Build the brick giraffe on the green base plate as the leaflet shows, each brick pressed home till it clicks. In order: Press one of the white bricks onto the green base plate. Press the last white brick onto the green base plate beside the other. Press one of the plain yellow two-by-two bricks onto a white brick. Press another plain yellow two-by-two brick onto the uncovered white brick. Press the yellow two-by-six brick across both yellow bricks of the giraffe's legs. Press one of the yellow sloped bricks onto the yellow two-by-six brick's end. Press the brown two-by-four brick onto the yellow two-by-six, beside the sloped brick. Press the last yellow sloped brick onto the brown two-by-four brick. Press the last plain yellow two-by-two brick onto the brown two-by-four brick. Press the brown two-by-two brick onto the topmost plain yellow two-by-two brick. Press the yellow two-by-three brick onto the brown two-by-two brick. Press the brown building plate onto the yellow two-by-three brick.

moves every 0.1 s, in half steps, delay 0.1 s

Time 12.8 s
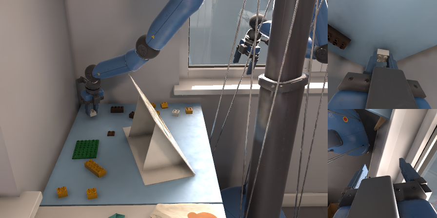C528 R592654642483597517455476586094e658611577 L412699618484597521420500439031e485606575

L499462423483534489500
L498468398483540489500
L498476382485542490500
L504486369490538488500
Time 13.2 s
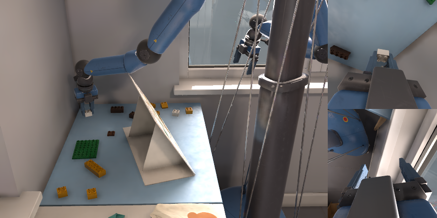C528 R592654642483597517455476586094e658611577 L411692596496599512406501465031e486608567

L510492363495534488500
L512498362503528490500
L515502366510522494500
L519504375516516499500
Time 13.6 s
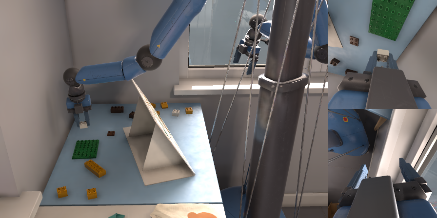C528 R592654642483597517455476586094e658611577 L414691566506599514401508486031e487610554

L520508387518512505500
L520518409516508508500
L514524433514504512500
L511526456509502509500
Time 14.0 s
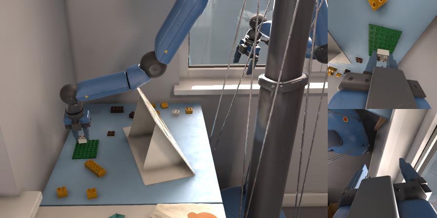C528 R592654642483597517455476586094e658611577 L418694546501596527400503493031e492613544

L505522473505500507500
L502518487
L502516496
hold
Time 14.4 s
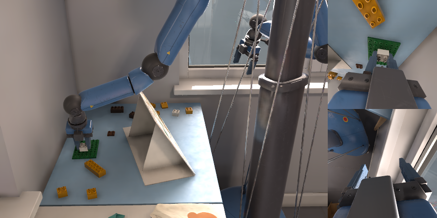C528 R592654642483597517455476586094e659611577 L419699542498596529400500494031e492612542

L500502500
hold
hold
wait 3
L502506501
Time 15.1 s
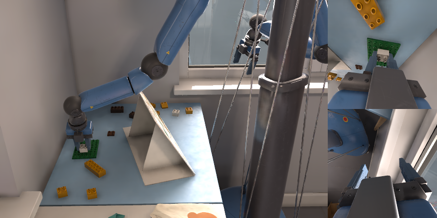C528 R592654642483597517455476586094e658611577 L419699542498596529400500493031e492612542

L502512501
L502510501
L502506501
L500506500
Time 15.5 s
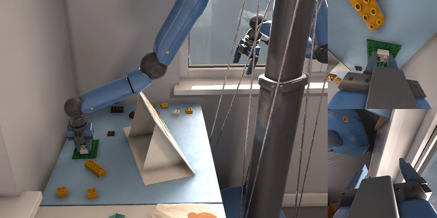C528 R592654642483597517455476586094e658611577 L419701542498596529400500493031e491612542

L500506500
L500510500500498500500
L502514501
L502516501
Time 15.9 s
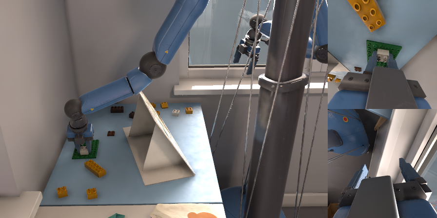C528 R593654642482597517455476586094e658611577 L419702542498596529400500493031e490611541

L502518501
L502516501
hold
hold
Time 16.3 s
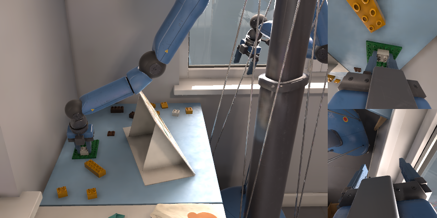C528 R593654642482597517455476586094e659611577 L419703542497596529400500493031e489611541

hold
L502508501500500500510
L500500500500500500507
hold
hold
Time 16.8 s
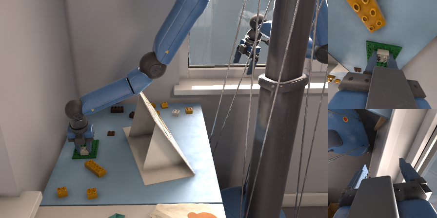C528 R592654642483597517455476586094e658611577 L419703542498596529400500493032e490612541

L502498501
hold
hold
hold
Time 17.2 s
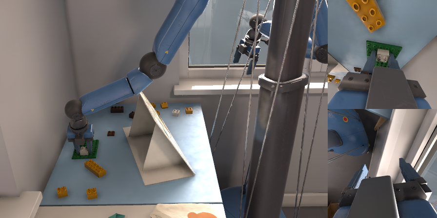C528 R592654642483597517455476586094e658611577 L419703542497596529400500493038e490612542

hold
hold
L500484500498500499510
L502466505499502497500
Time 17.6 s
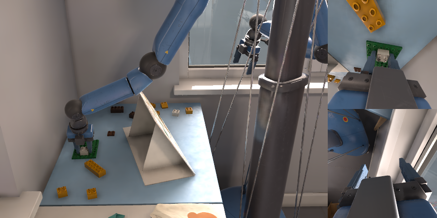C528 R592654642483597517455476586094e658611577 L419703542498596529400500493038e491612542

L508458520497504492500
L512458538496508487500
L523456559491512478500
L536454579484516469500
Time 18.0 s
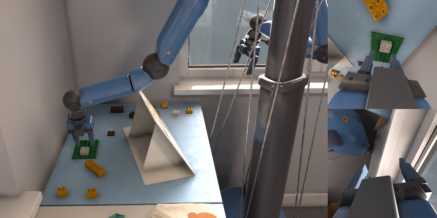C528 R592654642483597517455476586094e659611577 L421693548506596526400507497048e492613546

L545456595476518468500
L552458605469518468500
L556464610466516478500
L560470612466516492500
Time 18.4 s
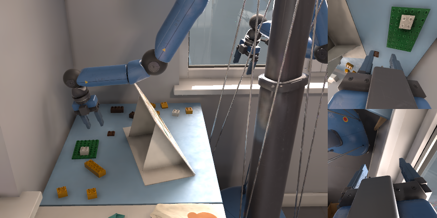C528 R592654642483597517455476586094e659611577 L431684570530595504405530506048e492613559

L565478610471514503500
L570486608479514514500
L577496605488514519500
L585504598497514523500
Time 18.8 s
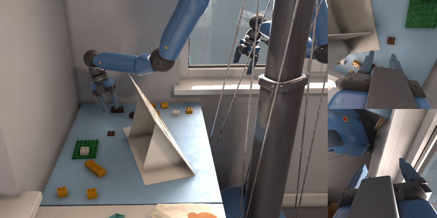C528 R592654642483597517455476586094e659611577 L446680594524595481404526511048e505617569

L594512589506516523500
L604520578516516522500
L615524566525514517500
L623526554534512513500
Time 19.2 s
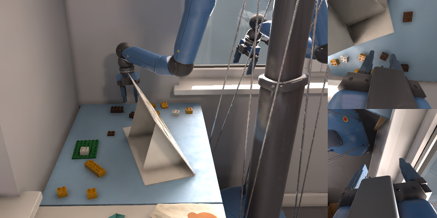C528 R592654642483597517455477586094e658611577 L468683613505599486403508523048e524622563

L627528545540510505500
L629526537545506496500
L620524528545502492500
L607522519539498489500
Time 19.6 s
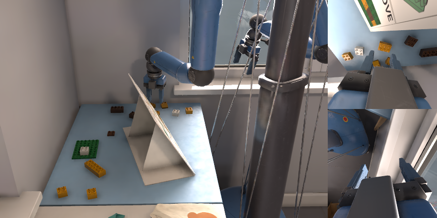C528 R592654642483597517455476586094e658611577 L496688622502599514405498530048e539623544

L579520512531496487500
L554516508523496490500
L531516505514498491500
L515514501507498495500
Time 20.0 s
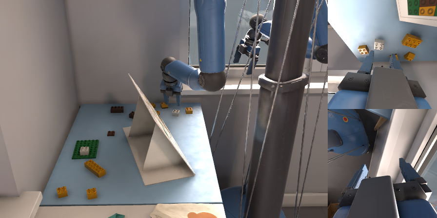C528 R592654642483597517455476586094e658611577 L512692624509594534404499527048e543622535

L506508501
hold
hold
hold
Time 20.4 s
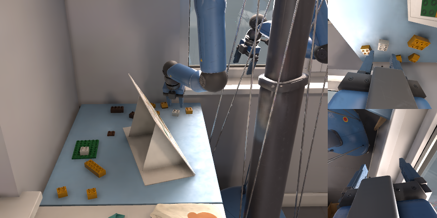C528 R592654642483597517455476586094e658611577 L513694625510593536404500526048e544621534

hold
L500516500
L500532500
L502538501
L501536498500500500472
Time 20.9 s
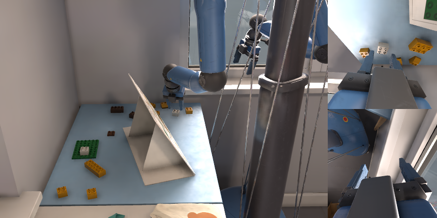C528 R592654642483597517455476586094e658611577 L513700625510593536404500526048e543622536

L501528498
L500516500
L500508500
hold
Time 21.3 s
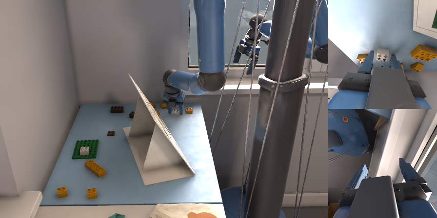C528 R592654642483597517455476586094e658611577 L513704624510593536404500526041e542622537

hold
L500498500500500500490
L500498500500500500490
L500500500500500500490
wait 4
L497484501
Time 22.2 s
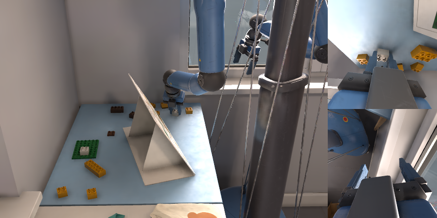C528 R592654642483597517455476586094e658611577 L513704624510593536404500526031e542622537

L493468501499502502500
L475462501493504505500
L454462499486506509500
L430460496480506512500
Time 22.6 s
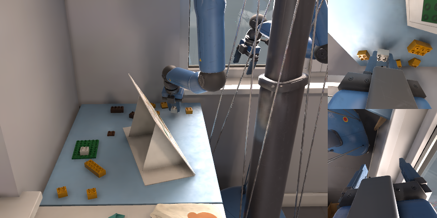C528 R592654642483597517455476586094e658611577 L509697625508594533404498528031e542622539

L412460488472506515500
L391464480464504513500
L378468471458502508500
L375468463459498501500
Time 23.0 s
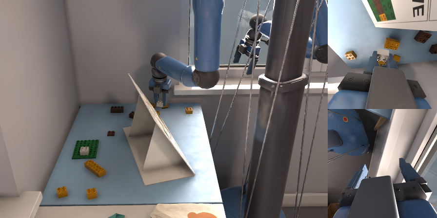C528 R592654642483597517455476586094e659611577 L488689621500599511406497533031e534624553

L377470455462494496500
L382472446468490488500
L388474438476486481500
L396482426488484476500
